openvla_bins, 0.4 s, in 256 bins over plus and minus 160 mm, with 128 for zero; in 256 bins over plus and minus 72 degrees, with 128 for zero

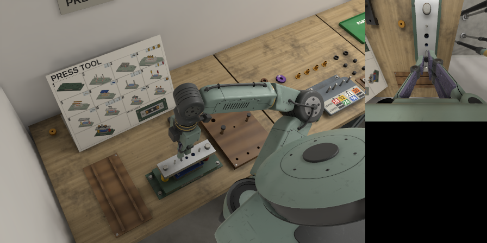R -1 89 1039, -6 58 82, 52 72 -47, 9. Base. Camera 1931, 6 -57 -82

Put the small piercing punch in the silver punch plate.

128 132 133 128 128 128 0 128 128 128
